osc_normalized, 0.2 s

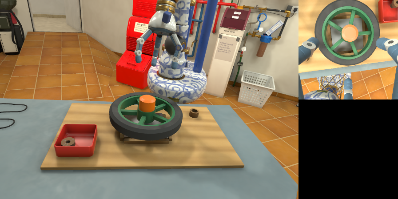R 501 -38 1082, 36 -3 -93, -31 -95 -9, 108, tips 0 -63 147, 53 31 147, -53 31 147. Camera 1090 33 1277, -86 -12 -49, -18 98 9

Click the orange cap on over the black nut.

[-0.185, 0.013, 0.095, -0.027, -0.296, 0.002, -0.97, 0.000, -0.077, -0.004, 0.062, 0.036, -0.005, -0.057, 0.036, -0.005]
